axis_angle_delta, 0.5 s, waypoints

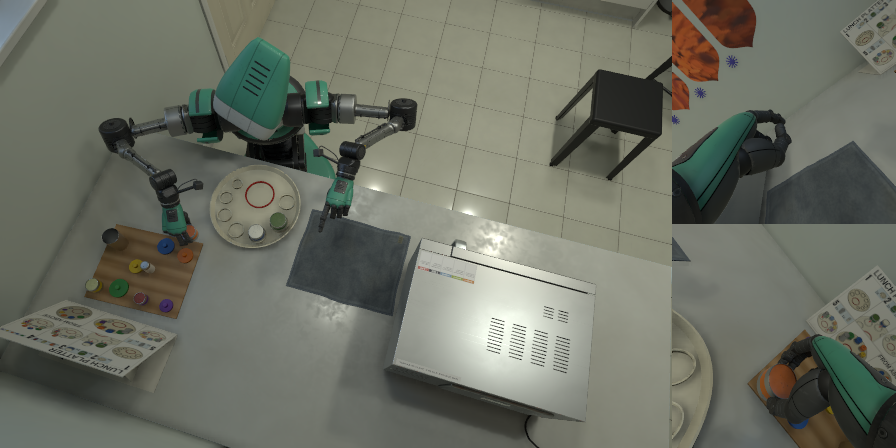R 548 -275 110, 0 1 -100, 100 3 0, 43, tips 16 17 124, 23 75 125, 6 74 125, -10 43 56, -22 42 51. L 589 212 236, 43 -17 -88, -82 33 -47, 0, tips 33 -78 95, 29 -110 121, 5 -40 64, -10 -38 59, -22 -38 54. Base. Camera 1110 189 1522, -36 3 -93, 9 100 0

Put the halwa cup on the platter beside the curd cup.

right position: -2.5 10.0 0.1; rotation: 0.01 0.00 1.00 21.3; gripper: 2.8; thumb: 0.2 2.6 -0.6; index: -0.1 -1.3 -0.2; middle: 0.0 -1.2 -0.4; ring: 0.0 0.0 0.0; little: 0.0 0.0 0.0
left position: 0.0 0.0 0.0; thumb: 0.0 0.0 0.1; index: 0.0 0.0 0.0; middle: 0.0 0.0 0.0; ring: 0.0 0.0 0.0; little: 0.0 0.0 0.0
base: 0.0 0.0 0.0
